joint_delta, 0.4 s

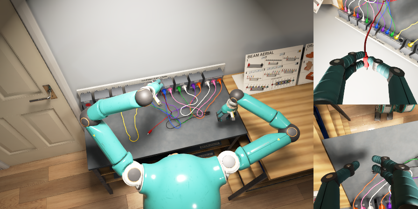R joints 121 104 -82 124 112 -92 -42, 382 -327 144, -1 1 -100, 0 100 1, 27, tips 0 -22 145, 12 22 147, -12 22 147. L joints 138 66 -44 111 94 -101 15, 437 88 450, 70 -28 -65, -17 83 -53, 5, tips 0 12 145, 12 -9 147, -12 -10 146. Torso joints 410. Base. Camera -244 175 1384, 52 -8 -85, -11 -99 2

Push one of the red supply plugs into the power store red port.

R500500500500500500500501t500500500i500500500m500501500 L546488496435468506315495t500480489i500517492m500516493 B500500500
